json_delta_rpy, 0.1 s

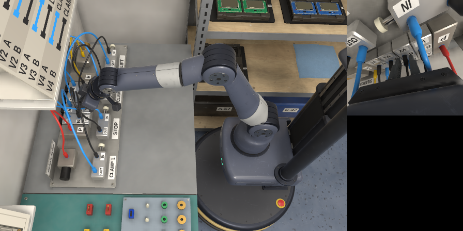R 716 -51 66, 58 -11 -81, 18 98 0, 23. Base. Camera 426 545 1073, -4 -48 -88, -100 1 4

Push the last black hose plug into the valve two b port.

{"arm": {"position": {"x": -6.8, "y": 0.4, "z": 6.1}, "rotation": {"roll": 0.0, "pitch": 0.1, "yaw": 1.0}}}
